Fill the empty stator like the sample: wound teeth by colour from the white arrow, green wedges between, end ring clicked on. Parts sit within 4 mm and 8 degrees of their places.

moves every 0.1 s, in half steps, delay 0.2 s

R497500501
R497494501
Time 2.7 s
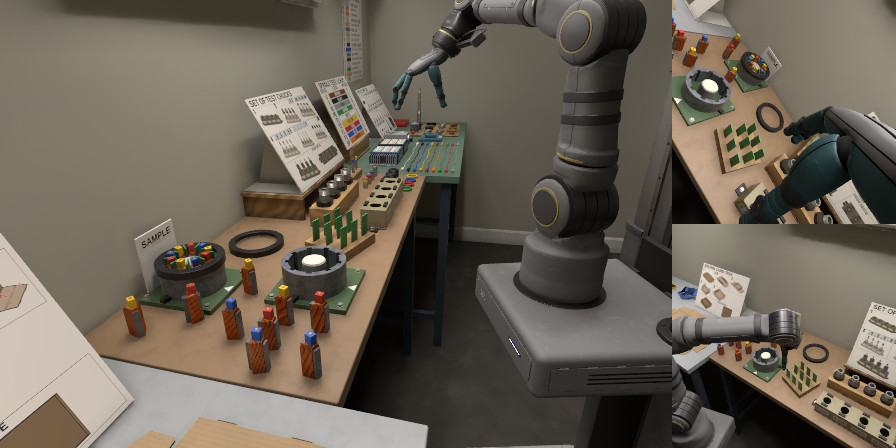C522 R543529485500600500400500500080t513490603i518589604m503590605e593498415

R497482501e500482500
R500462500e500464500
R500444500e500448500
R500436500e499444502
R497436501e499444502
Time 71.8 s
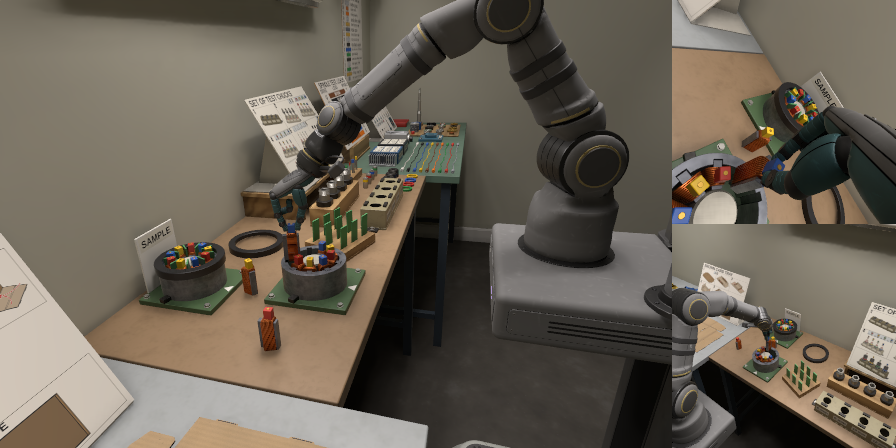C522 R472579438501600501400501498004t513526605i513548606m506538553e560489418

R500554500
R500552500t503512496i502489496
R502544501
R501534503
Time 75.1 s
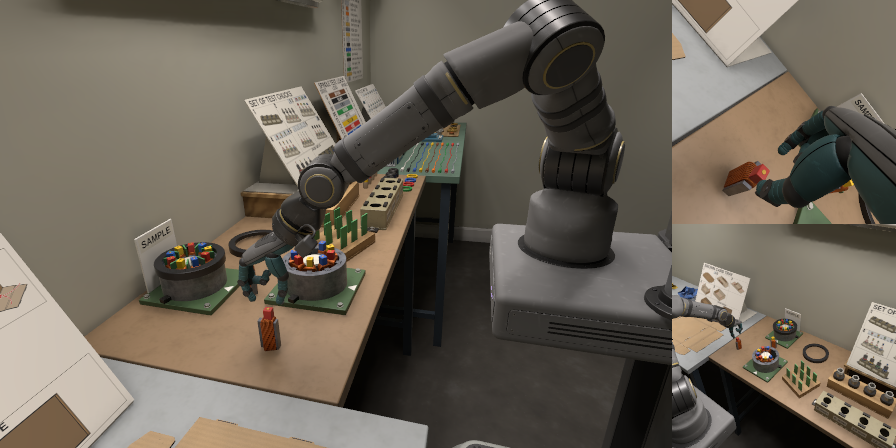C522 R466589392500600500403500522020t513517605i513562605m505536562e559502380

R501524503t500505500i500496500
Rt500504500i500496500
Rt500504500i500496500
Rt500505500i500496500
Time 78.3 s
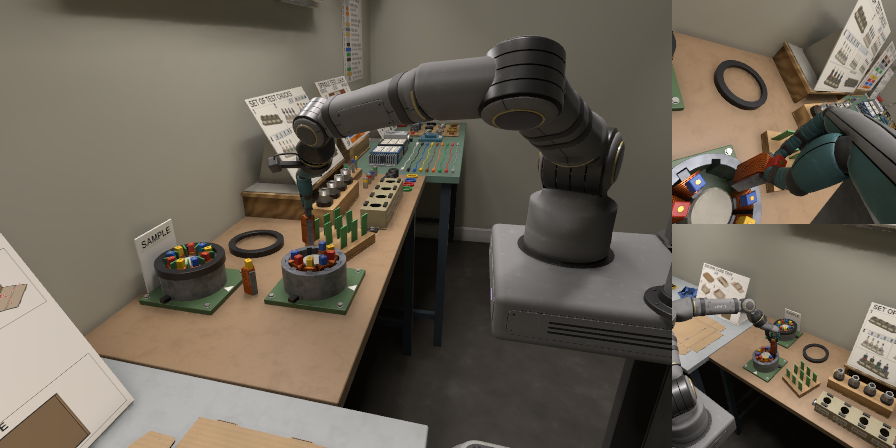C522 R481575448500600500478500598002t513531604i513552605m505538553e551513377

hold
hold
R498504499506504497500
R498510496510506494500
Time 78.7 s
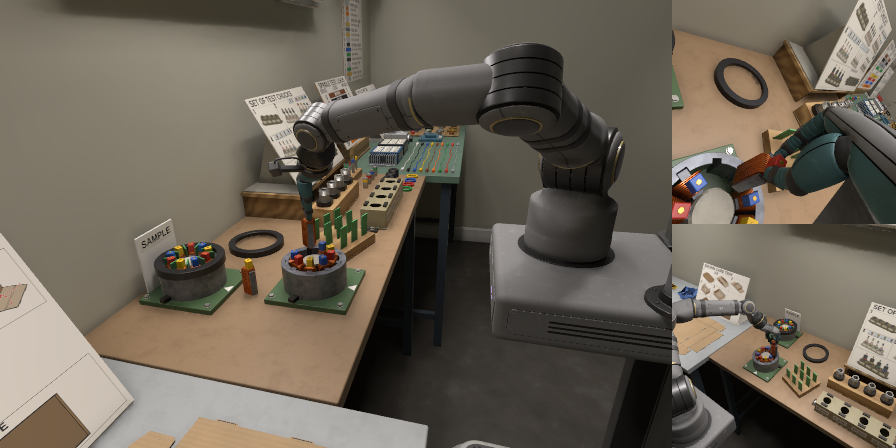C522 R481576448500600500478500598002t513531604i513552605m505538553e551514377

R498520496
R499528497t502511497m500500499
R500538500
R501548503
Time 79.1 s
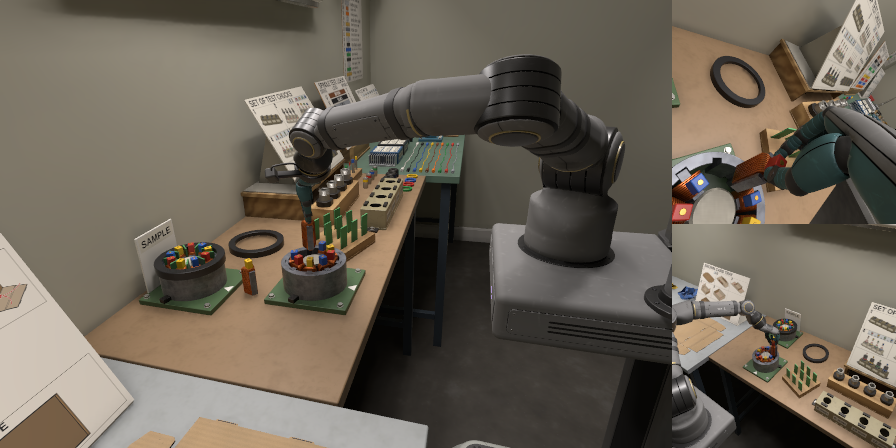C522 R480578447502600504481496598002t513531604i513552605m505538553e550518375

R501554503
R501556503
R502550501
R502538501
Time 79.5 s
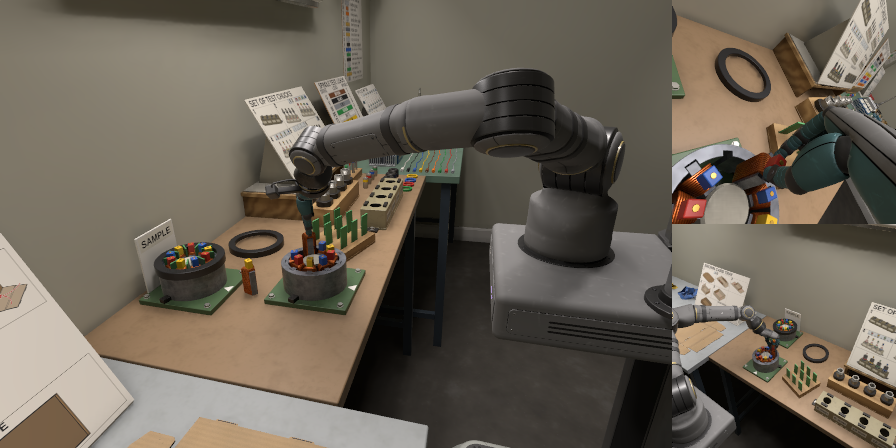C522 R480586447503600504481496598002t514530605i513552605m505538552e548522375

R502522501
hold
hold
R499500502
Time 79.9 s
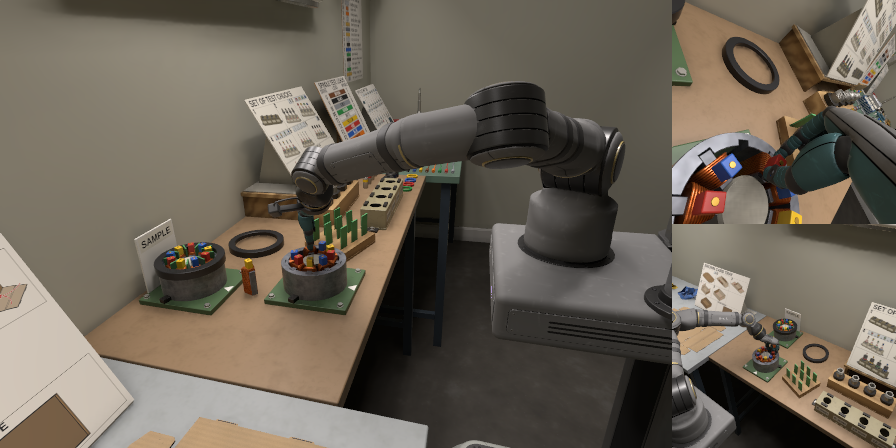C522 R480593447503600504481496598002t514530605i513552605m505538552e547524375

hold
hold
Rt501506498i501494498
R501494503t500499500i500499500
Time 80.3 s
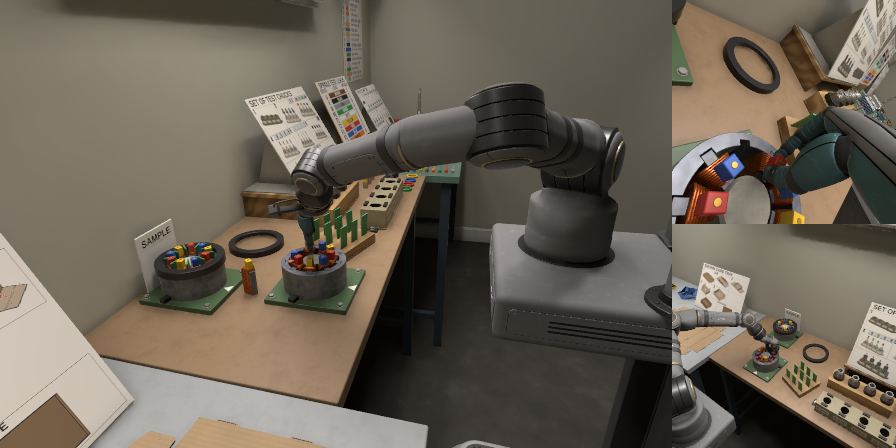C522 R480593447502600504481496598002t514531605i513552605m505538552e547524375

R499474502i500501500
R492452502500494500500t500498500i500501500
R465438505497478501500t500498500i500502500
R433440507496458500500t500496500i500503500m500500501
R400458501495442501500t500489500i500509500m500499505
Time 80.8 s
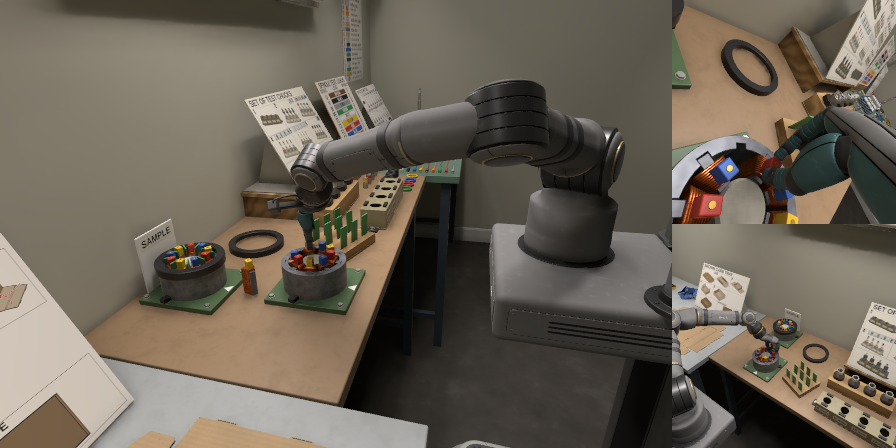C522 R480590447502600504480496598004t514529605i513554605m505538552e547522375

R379480489494434503500t499489500
R377498457494444503500i499505500m500500505
R388512434496462502500m500500505
R420532434497480501500m500500505e471550511
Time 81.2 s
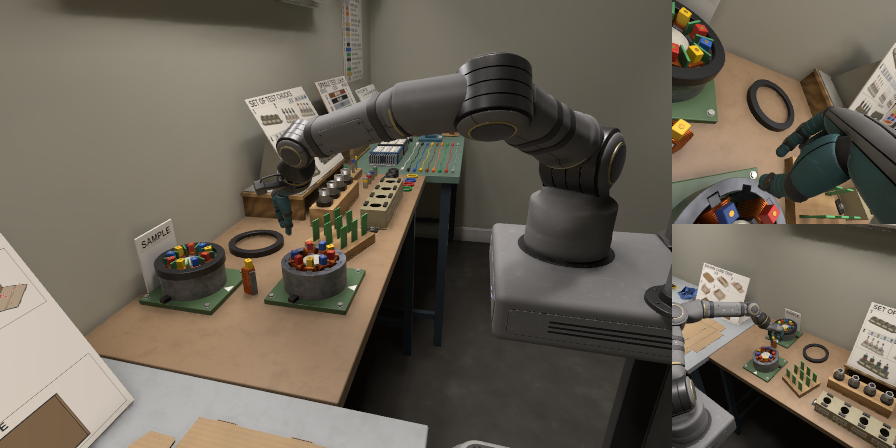C522 R463582446501600502450499587018t513519605i513562605m505537557e543516387

R451548453e479550499
R478542478e487534499
R492524493499498502500e495518497
Re499506497
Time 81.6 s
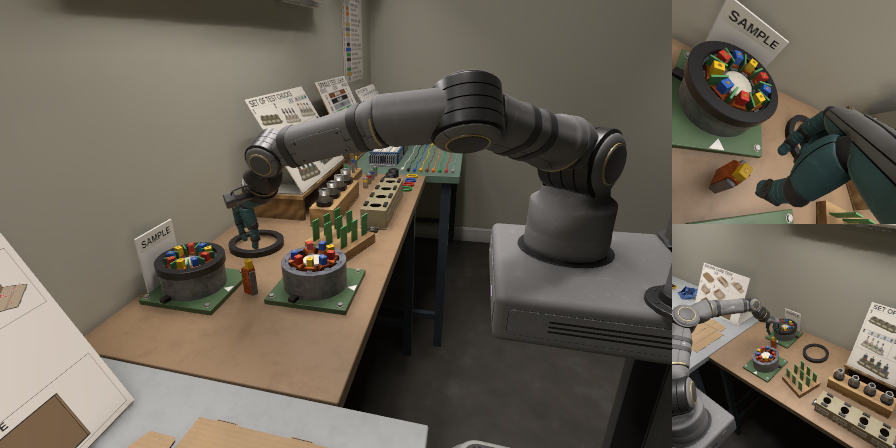C522 R450587437501600501440500580020t513516605i512562605m505536562e538524388

hold
hold
hold
R502514501499502502500t500507500i500495500
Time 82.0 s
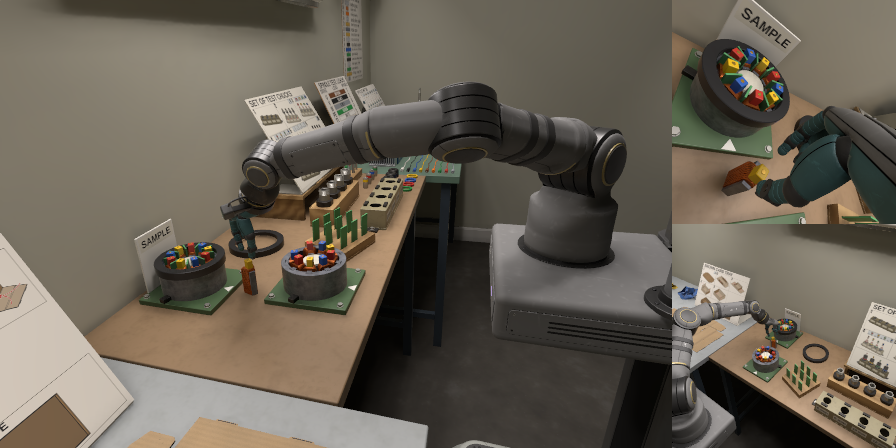C522 R450589436500600500439500579020t513516605i512562605m505536562e538524388

R502528501
R500538500i500495500
R500536500500502500500t500506500i500494500
R502524501i500494500
R502512501t500505500i500494500
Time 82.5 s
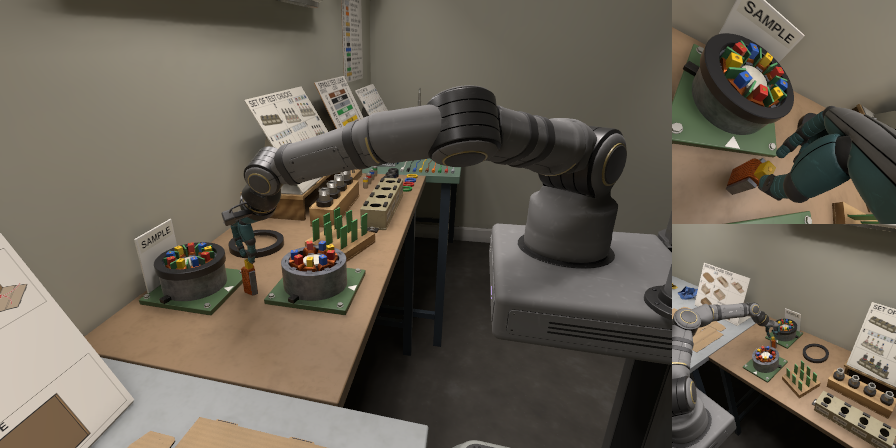C522 R450593436500600500440500580012t513522605i513558605m505536562e538526387

Rt500506500i501494500
Rt500506500i501494500
Rt500503499i500497499
Rt501506497i501494497m500500499
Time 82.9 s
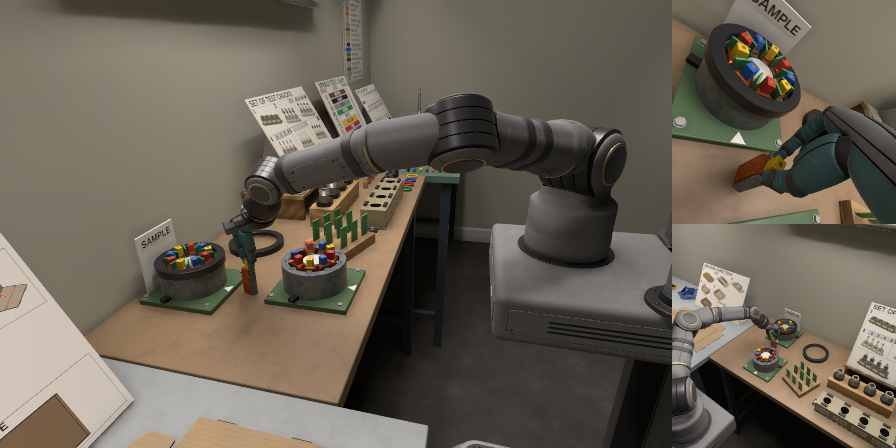C522 R450596436500600500440500580004t513527605i513552606m505537562e537528387

Rt501511496i501490496m500500497
Rt502512496i502489496
R501494503m500500497
R499486502m500500497
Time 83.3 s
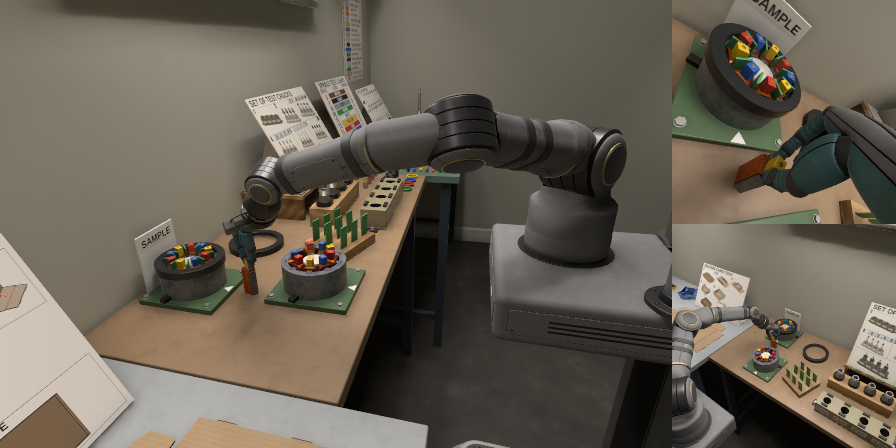C522 R450596436500600500440500580003t513528605i513550605m505537561e537528387

R501466503
R501444503m500500497
R501418503
R502398501
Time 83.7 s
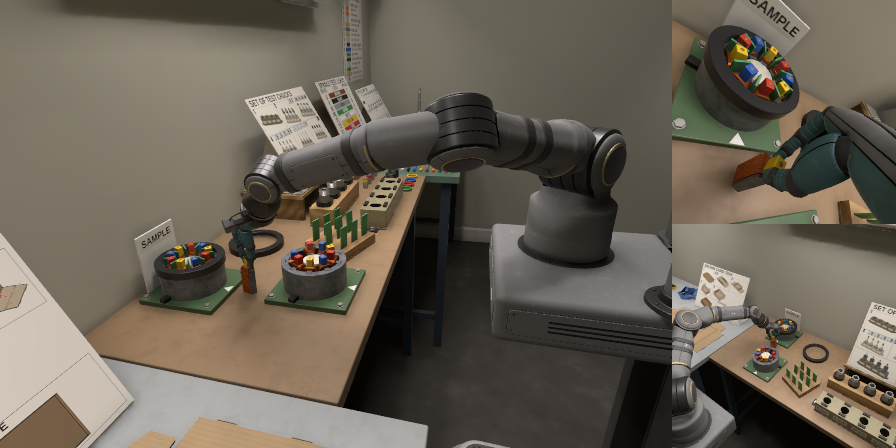C522 R450594436500600500440500580002t513529605i513550605m505537558e538527387

R510386503500498500500m500500498
R524386510500492500500
R560408524500480500500
R597438536500470500500m500501498
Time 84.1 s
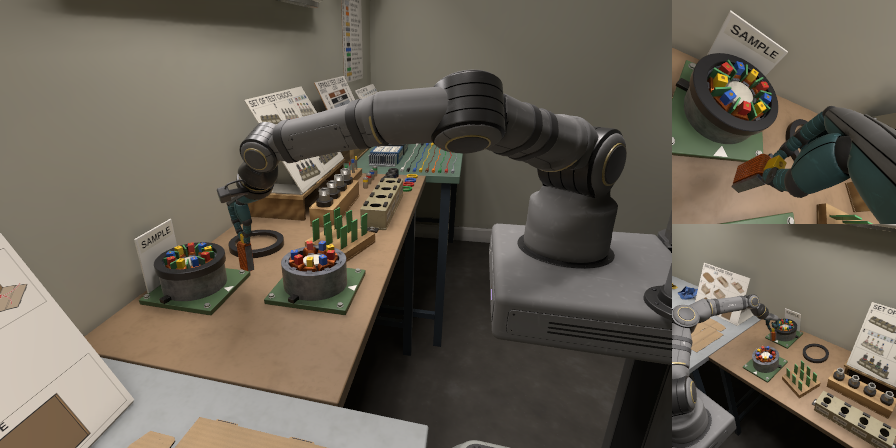C522 R450579436500600500440500580002t513529605i513550605m505537555e540520388

R621482543498464499500
R622518542498464499500
R589546530498472499500
R555556516501482498500
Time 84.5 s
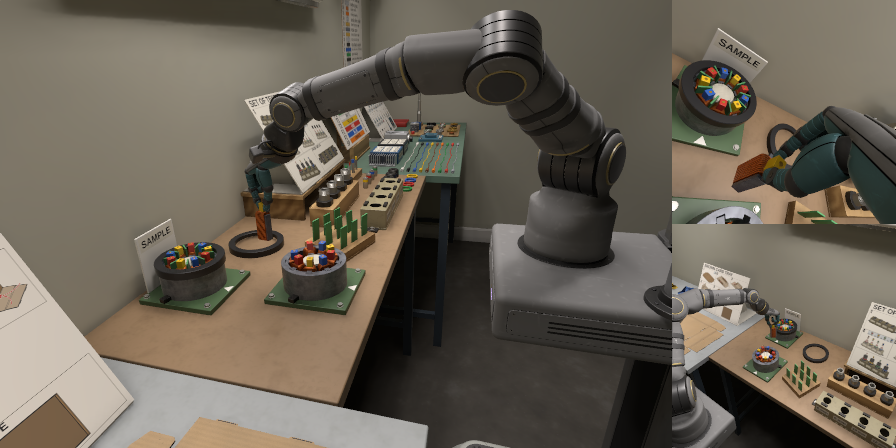C522 R465568441499600500427500569003t513529604i513550605m506538553e555499391

R524542507
hold
hold
hold
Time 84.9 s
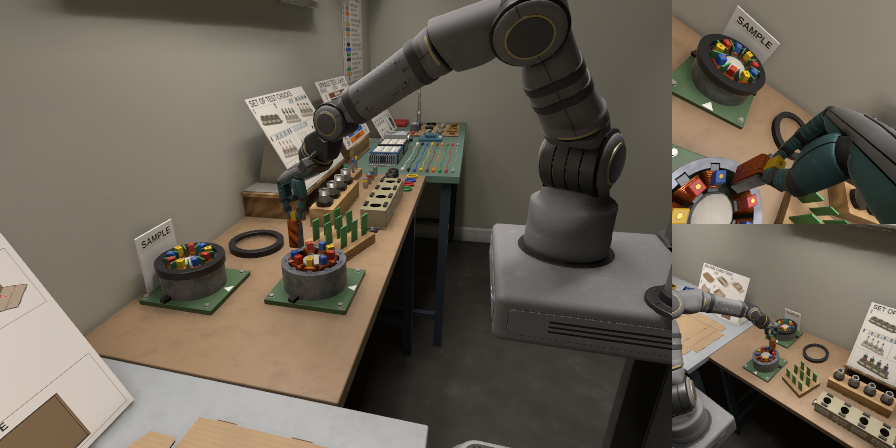C522 R475575444500600500421500561003t513529604i513550605m506538553e558494394

hold
R502508501498502503500
R502516501497502505500
R502526501
